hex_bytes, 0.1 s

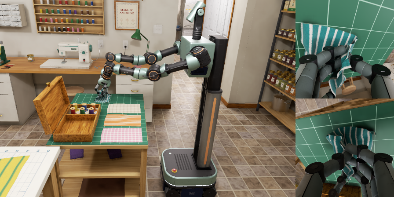R -321 641 1690, -22 96 -19, 97 21 -8, 0, tips 0 3 142, 12 9 145, -12 8 145. L -334 669 1600, -36 92 13, -92 -33 -21, 0, tips 0 4 142, 12 -6 145, -12 -6 145. Base. Camera 1582, 1 40 92, 100 -3 0

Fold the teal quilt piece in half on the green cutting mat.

80983B8297BF80A80DFFF80080080080080080080080080080D7E08058248047FAFFF800800800800800800800800800800800800
